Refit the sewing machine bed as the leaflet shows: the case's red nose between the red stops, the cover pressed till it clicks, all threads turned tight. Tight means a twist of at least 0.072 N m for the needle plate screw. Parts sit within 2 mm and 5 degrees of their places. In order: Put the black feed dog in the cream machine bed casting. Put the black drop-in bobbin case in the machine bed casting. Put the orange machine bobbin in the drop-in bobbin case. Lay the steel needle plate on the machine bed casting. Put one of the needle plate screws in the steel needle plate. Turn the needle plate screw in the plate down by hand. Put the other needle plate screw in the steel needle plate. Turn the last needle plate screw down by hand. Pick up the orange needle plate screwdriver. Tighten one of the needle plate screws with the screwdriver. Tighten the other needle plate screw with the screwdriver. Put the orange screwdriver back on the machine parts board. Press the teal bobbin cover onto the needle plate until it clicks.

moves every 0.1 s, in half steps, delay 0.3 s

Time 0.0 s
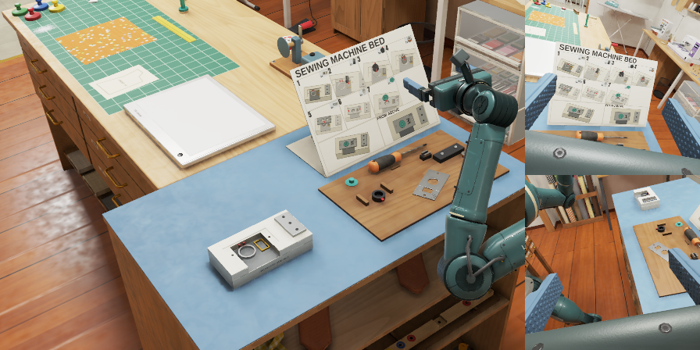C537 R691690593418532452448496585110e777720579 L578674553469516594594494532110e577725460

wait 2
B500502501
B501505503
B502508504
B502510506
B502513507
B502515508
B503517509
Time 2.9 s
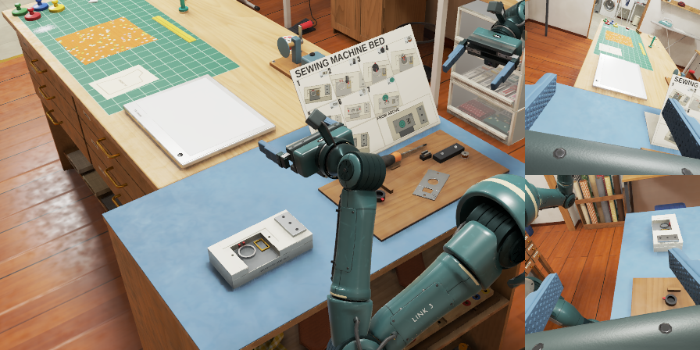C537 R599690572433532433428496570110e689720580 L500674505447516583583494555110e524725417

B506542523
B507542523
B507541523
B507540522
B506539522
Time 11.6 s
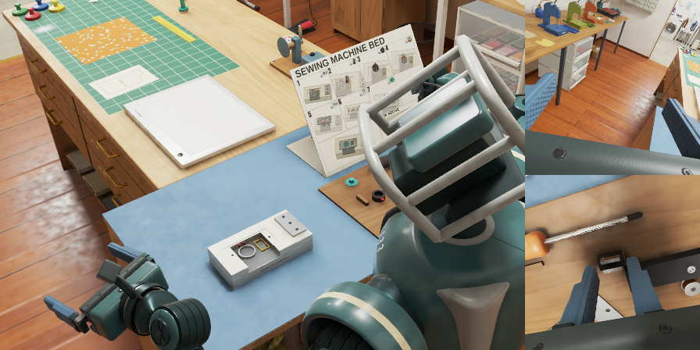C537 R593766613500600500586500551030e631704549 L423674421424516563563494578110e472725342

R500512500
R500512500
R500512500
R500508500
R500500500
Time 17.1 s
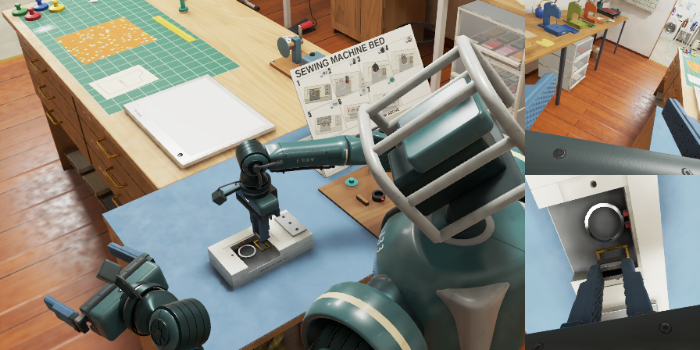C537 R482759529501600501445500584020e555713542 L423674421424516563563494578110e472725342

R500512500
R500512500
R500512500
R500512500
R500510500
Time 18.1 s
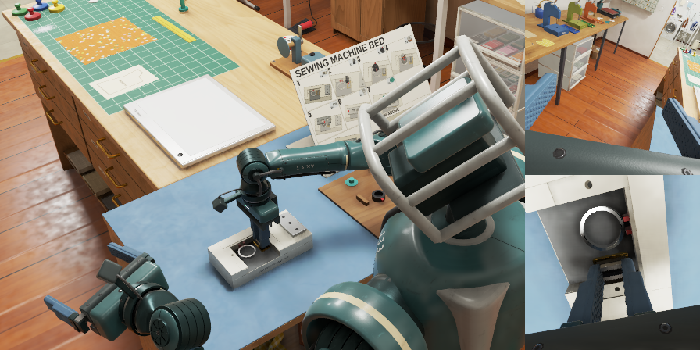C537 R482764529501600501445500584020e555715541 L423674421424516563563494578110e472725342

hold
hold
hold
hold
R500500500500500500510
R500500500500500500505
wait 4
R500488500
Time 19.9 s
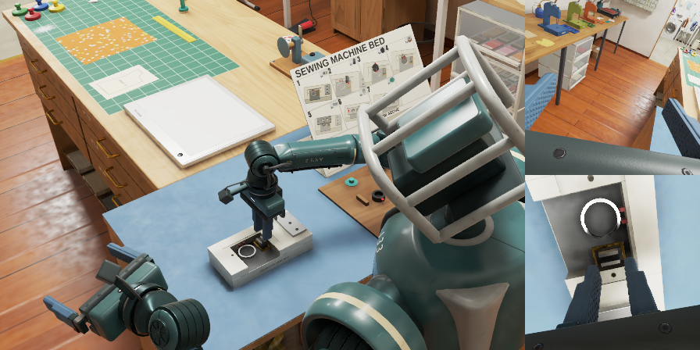C537 R484758531491599506442490581025e561713546 L423674421424516563563494578110e472725342

R594496553531456501500
R596498556527454486500
R593498556524452478500
R592500554524452476500
R591500553523454474500
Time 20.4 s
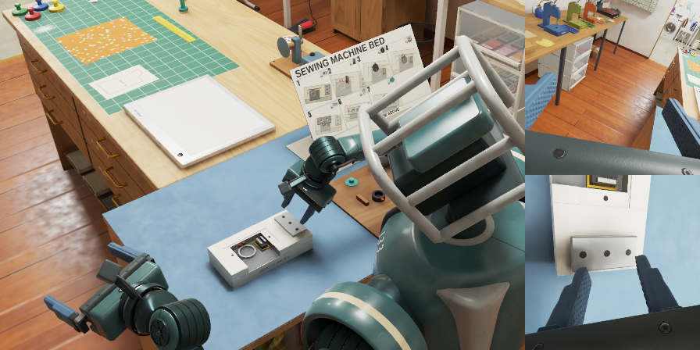C537 R504754542466591524426458553047e593711555 L423674421424516563563494578110e472725342

R591500553522454472500
R593502556519454472500
R596506556513454469500
R593508556498458466500
R585512552484462464500
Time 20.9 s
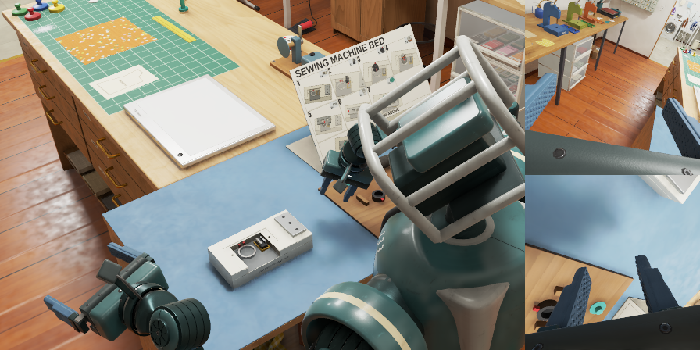C537 R528754557473591530405469508047e617704554 L423674421424516563563494578110e472725342

R571520543472470468500
R556528532469476474500
R533534519471482480500
R513536507476488486500
R503532500487494493500
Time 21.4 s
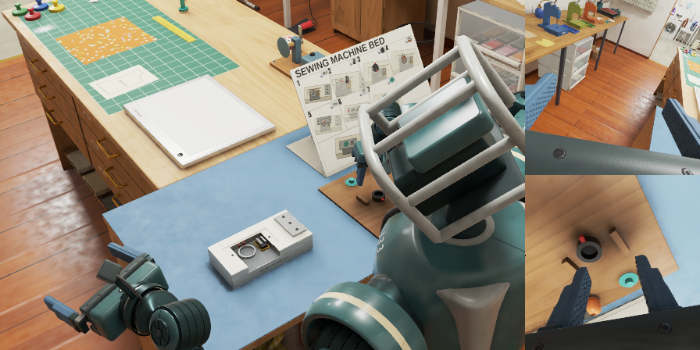C537 R551757570490598518404495474047e631699549 L423674421424516563563494578110e472725342

R500522500
R500510500500500500500
hold
hold
R500512503500500500492
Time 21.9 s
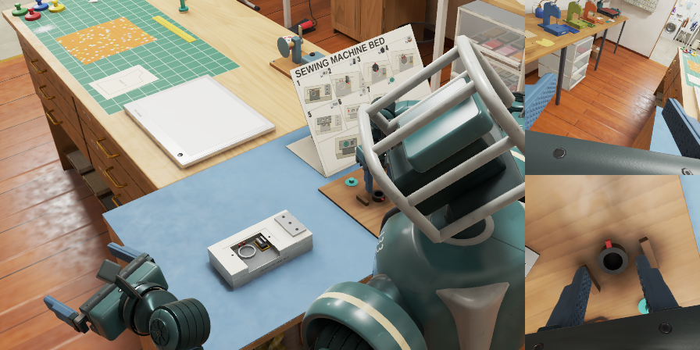C537 R556764573500600500406500465047e627702551 L423674421424516563563494578110e472725342

R500526503500498500500
R498530501
R500526500
R500516500
hold
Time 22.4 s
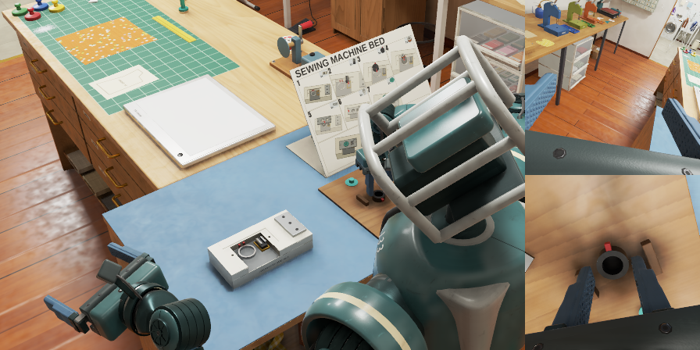C537 R555768573500600500407500464039e627702551 L423674421424516563563494578110e472725342

hold
R502500499500500500461
hold
R500500500
hold
hold
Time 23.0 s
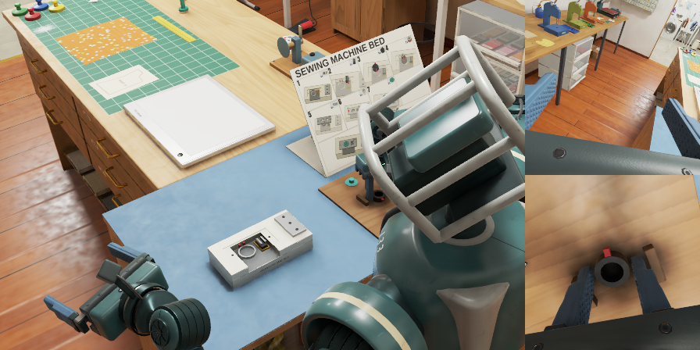C537 R555771573500600500407500464039e626703551 L423674421424516563563494578110e472725342

hold
R500488500
R500476500504502502500
R499460498515510509500
R495450497527522514500
R480446488532532521500
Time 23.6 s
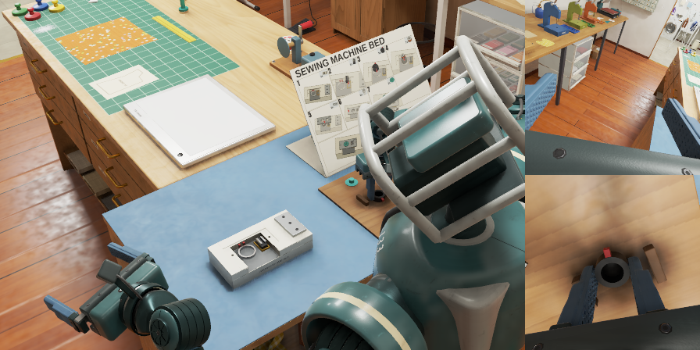C537 R555770573500600500407500464033e626703551 L423674421424516563563494578110e472725342

R465452479531538526500
R452466472525542531500
R445476467519544536500
R441484465509546537500e478504510
R441488465500548536500
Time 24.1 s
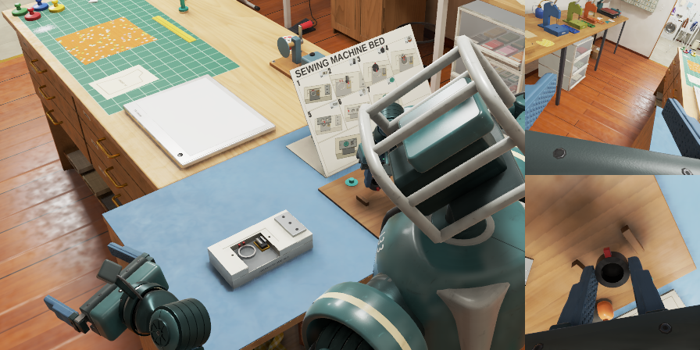C537 R552758571488597523402492484033e633700548 L423674421424516563563494578110e472725342

R442492467491550533500
R445496467484550531500
R445498467481550531500
R447498469478548530500
R447498469477548529500
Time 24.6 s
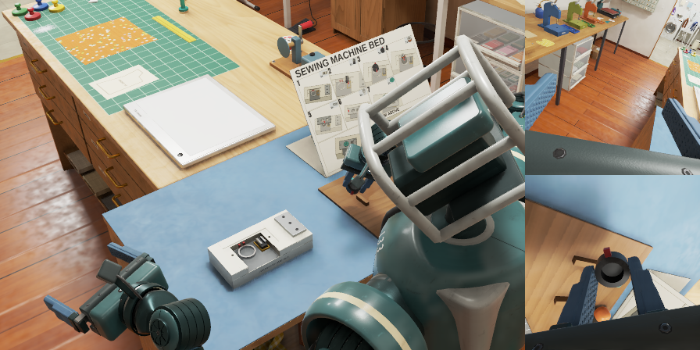C537 R537754562473589537410463524033e626702551 L423674421424516563563494578110e472725342

R448500470476550527500
R449500469474550526500
R449500469474550526500
R449498469473550524500
R451500470473548524500
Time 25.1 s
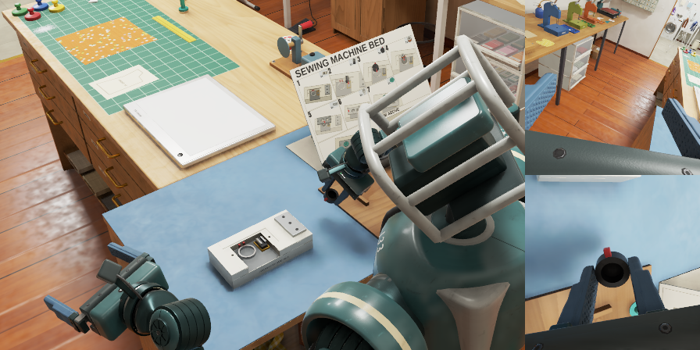C537 R523753553466588534442452566033e614707554 L423674421424516563563494578110e472725342

R449498472475548523500e452518500
R448500470473550521500
R447500469472550523500
R447500469472548523500
R445498467469548519500
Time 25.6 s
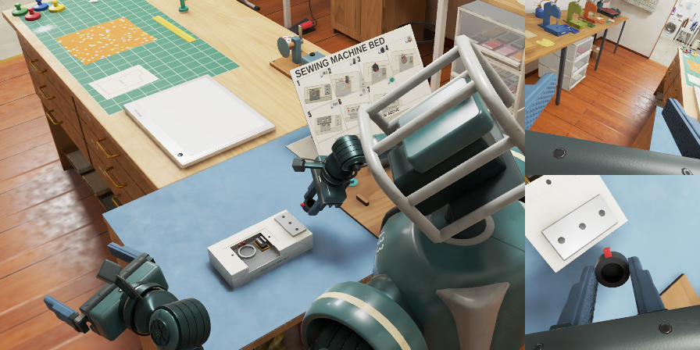C537 R510753545461587529488464592033e602714555 L423674421424516563563494578110e472725342

R444500465468548515500
R441502465466550509500
R441502465464548500500
R441502465464546488500
R441502465465544479500
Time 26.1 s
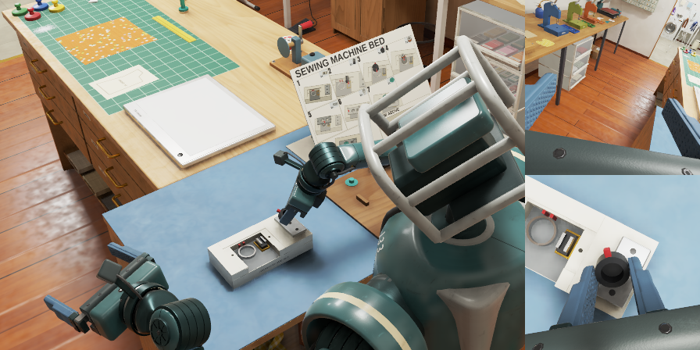C537 R495753537458588524535491593033e587721552 L423674421424516563563494578110e472725342

R441506465469540471500
R447510469474536467500
R459516474481530467500
R472524481486522470500
R485526491492512481500
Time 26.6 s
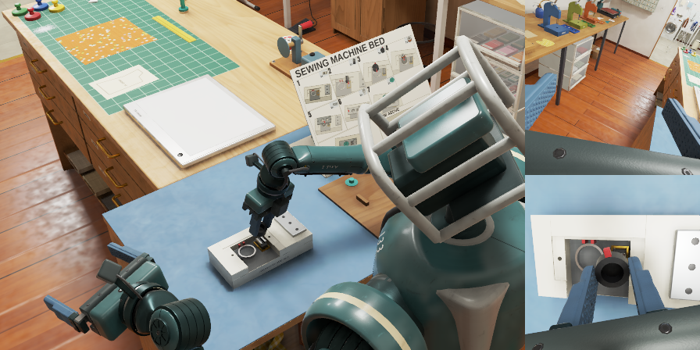C537 R480754528477597509570510570033e562722543 L423674421424516563563494578110e472725342

R496522498495504491500
R500512503
hold
hold
hold
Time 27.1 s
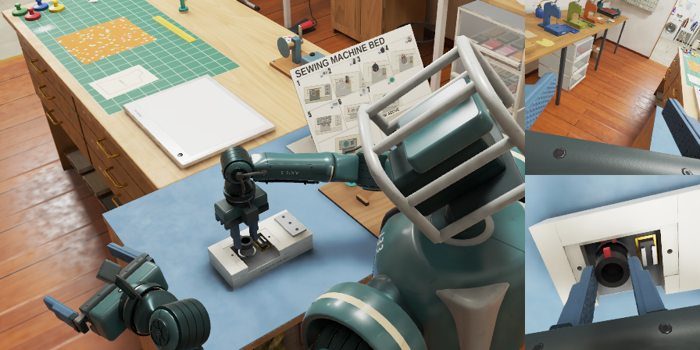C537 R473760524500600500582500557033e547719533 L423674421424516563563494578110e472725342

R500504500500502500500
R500508500
R500510500
R500510500
R500510500
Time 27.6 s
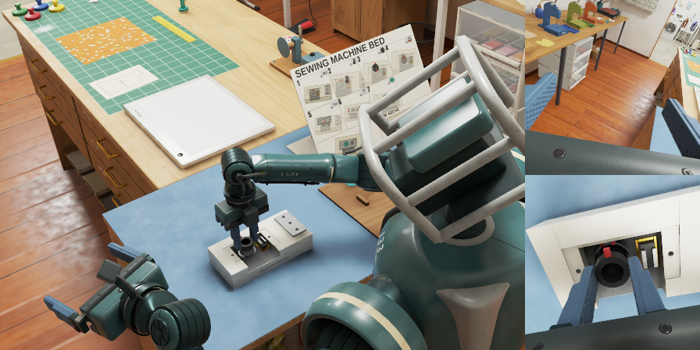C537 R473761524500600500583500556033e547719533 L423674421424516563563494578110e472725342

R500512500
R500512500
R500512500
R500510500
R500500500
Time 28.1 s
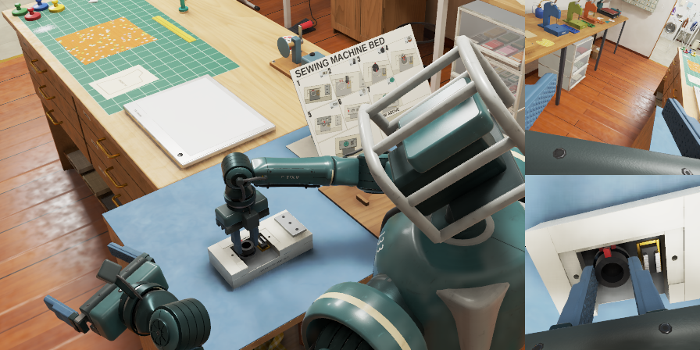C537 R473764524500600500583500556033e547720533 L423674421424516563563494578110e472725342

hold
hold
hold
hold
hold
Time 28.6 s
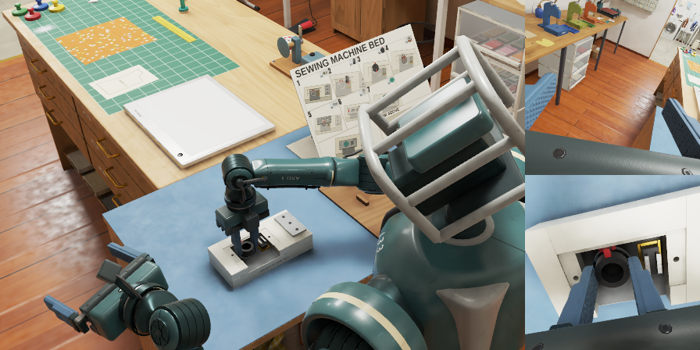C537 R473764524500600500583500556033e547721533 L423674421424516563563494578110e472725342

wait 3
R500502500
R500506500
R500508500
R500508500
R500506500
R500504500
R500500500
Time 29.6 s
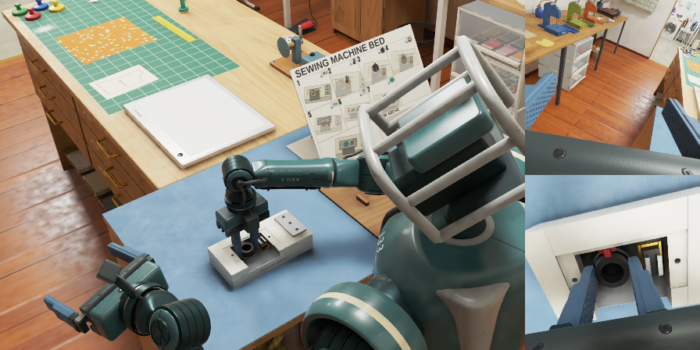C537 R473765524500600500583500556033e547721533 L423674421424516563563494578110e472725342

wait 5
R500500500500500500510
R500500500500500500504
hold
hold
hold
hold
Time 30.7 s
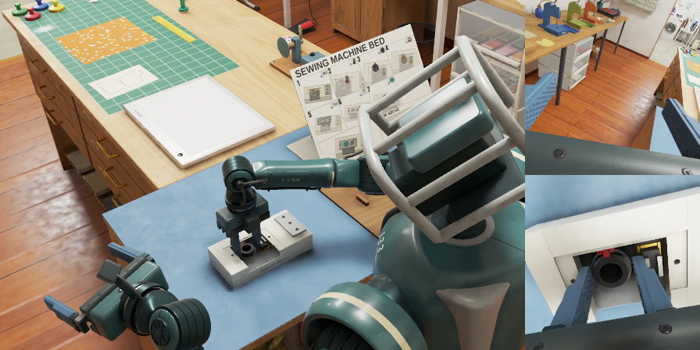C537 R474765524500600500583500556037e547721533 L423674421424516563563494578110e472725342

R500488500
R501474502503500503500
R512458508513500513500
R529454517523502522500
R559462535532504531500
R583474552538506534500
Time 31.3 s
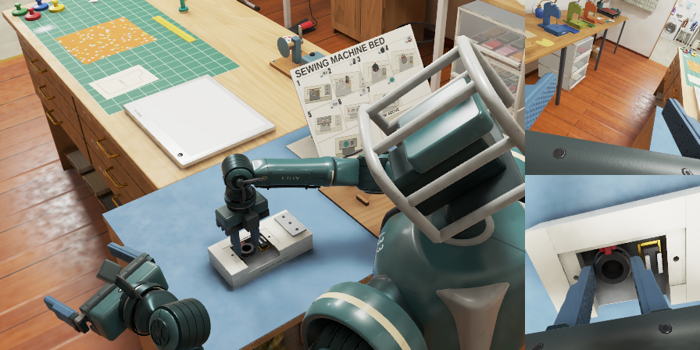C537 R473763524499600500583500556037e547720533 L423674421424516563563494578110e472725342

R601484562539508530500
R609492566537510524500
R612498569530512515500
R617500573522514505500
R617500573515514496500
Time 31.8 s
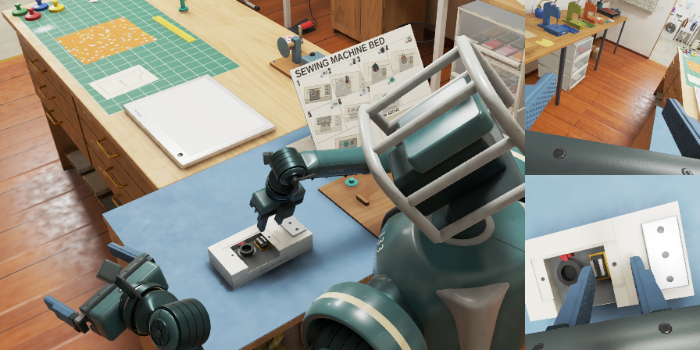C537 R490754534475592529584506554037e571722547 L423674421424516563563494578110e472725342

R618500574508516491500
R617500573504518489500
R617502573503518488500
R617500573503518485500
R617500573503518485500
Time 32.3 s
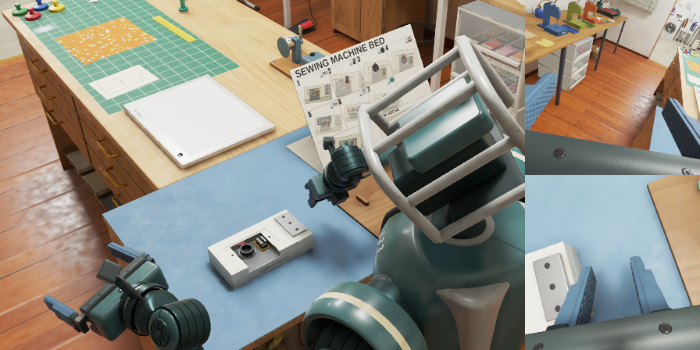C537 R520753553475584548590501544037e603719553 L423674421424516563563494578110e472725342

R617500573502518486500
R617500573502518486500
R617500573503518488500
R616500571503516488500
R616500571503516488500
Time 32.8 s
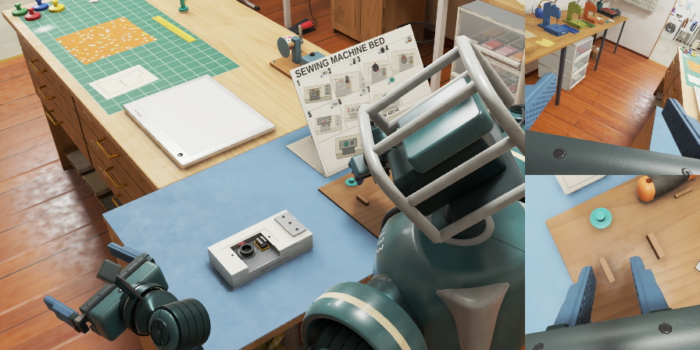C537 R551754572493585553595489529037e629708549 L423674421424516563563494578110e472725342

R615498570501516489500
R616500571501514494500
R615500570501512502500
R613502568503508507500e541450455
R608504567507504515500e538460454
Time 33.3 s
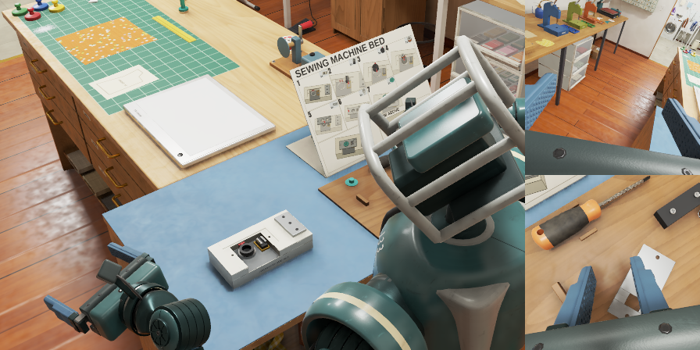C537 R581754591511583554596478515037e646694540 L423674421424516563563494578110e472725342

R598510562509500521500
R585518552509498524500
R560530536508498522500
R533536522506496521500
R515534509
